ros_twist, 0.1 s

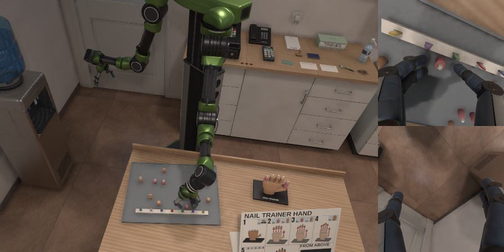R 248 -611 864, 0 0 -100, 100 0 0, 126, tips 0 -75 146, 12 74 147, -12 74 147. L 511 533 903, 0 0 -100, 89 -46 0, 42, tips 0 30 146, 12 -30 147, -12 -29 146. Base. Camera 1063 1015 2182, -52 -48 -71, -72 69 6

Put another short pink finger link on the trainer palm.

right_twist: {linear: {x: 0.000, y: 0.000, z: 0.000}, angular: {x: 0.00, y: 0.00, z: 0.00}}
right_gripper: {position: 0.126}
right_thumb: {thumb_x: 0.000, thumb_y: 0.000, thumb_z: 0.000}
right_index: {index_x: 0.000, index_y: 0.000, index_z: 0.000}
right_middle: {middle_x: 0.000, middle_y: 0.000, middle_z: 0.000}
left_twist: {linear: {x: -0.001, y: -0.003, z: -0.025}, angular: {x: 0.00, y: 0.00, z: 0.00}}
left_gripper: {position: 0.020}
left_thumb: {thumb_x: 0.000, thumb_y: -0.033, thumb_z: 0.000}
left_index: {index_x: 0.000, index_y: 0.031, index_z: 0.000}
left_middle: {middle_x: 0.000, middle_y: 0.032, middle_z: 0.000}
cmd_vel: {linear: {x: 0.000, y: 0.000}, angular: {z: 0.00}}
